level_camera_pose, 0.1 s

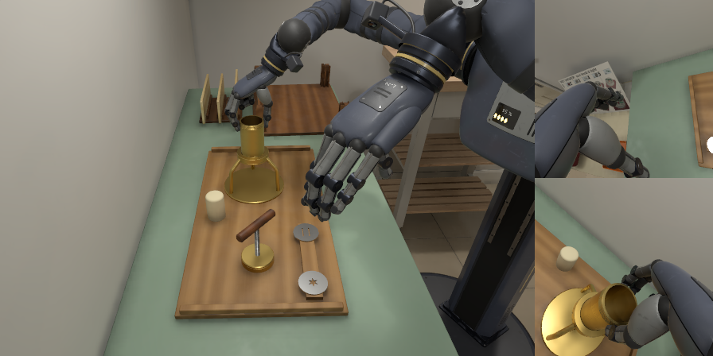R -45 430 830, 0 100 0, -99 0 -15, 48, tips 16 13 125, 23 79 125, 5 74 124, -10 43 56, -22 42 51. L 99 280 377, 0 100 0, 86 0 51, 96, tips 15 12 123, 21 -106 124, 4 -106 125, -13 -107 122, -28 -104 102. Base. Camera 622, -1 58 81, 100 1 0
R489607457500600500401500485048t500500500i500500500m500500500r500500500l500500500 L525570344500600500586500551096t500500500i500500500m500500500r500500500l500500500 B500500500

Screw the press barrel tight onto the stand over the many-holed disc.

R488608457500600500401500486033t510530493i498487498m500495499l501499501 L524570344500600500586500551096
